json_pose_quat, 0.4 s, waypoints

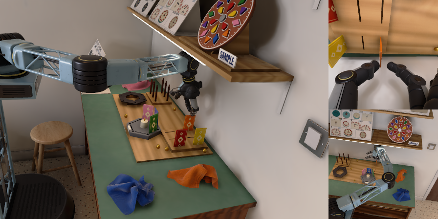R 901 -168 150, 27 11 -96, -6 99 10, 17, tips 0 -21 176, 30 125 157, 0 19 178, -30 124 157. Base. Camera 356 -1284 748, 30 84 -45, 95 -28 12
{"arm": {"position": [0.901, -0.168, 0.150], "rotation": [0.137, -0.023, 0.989, 0.052], "gripper": 0.017, "thumb": [0.000, -0.021, 0.176], "index": [0.030, 0.125, 0.157], "middle": [0.000, 0.019, 0.178], "ring": [-0.030, 0.124, 0.157]}, "base": [0.000, 0.000, 0.000]}

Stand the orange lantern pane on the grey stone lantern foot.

{"arm": {"position": [0.899, -0.169, 0.127], "gripper": 0.009, "thumb": [0.000, -0.016, 0.176], "index": [0.030, 0.124, 0.157], "middle": [0.000, 0.014, 0.178]}, "base": [0.000, 0.000, 0.001]}
